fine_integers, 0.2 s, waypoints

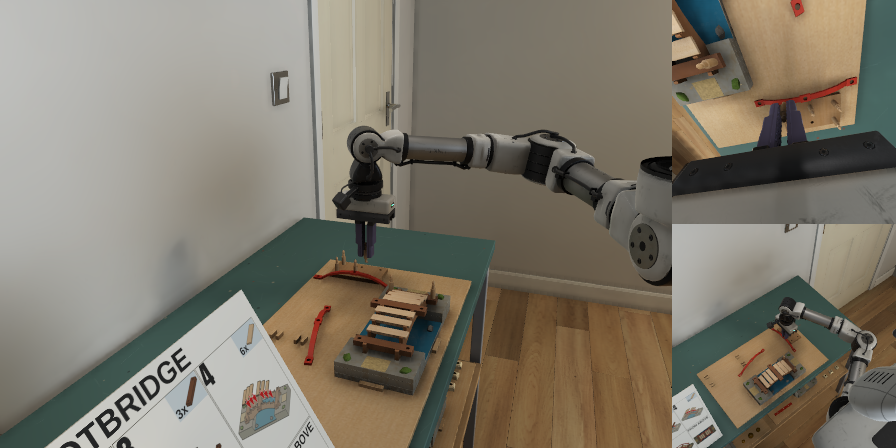R 751 -165 101, 0 0 -100, 100 0 0, 9. Base. Camera 416 765 529, 37 -86 -35, -92 -39 -3
75072,-16476,10134,22230,22134,-12,861,0,0,0

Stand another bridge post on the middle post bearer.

72801,-11640,11098,22266,22170,2,661,-3,-3,0
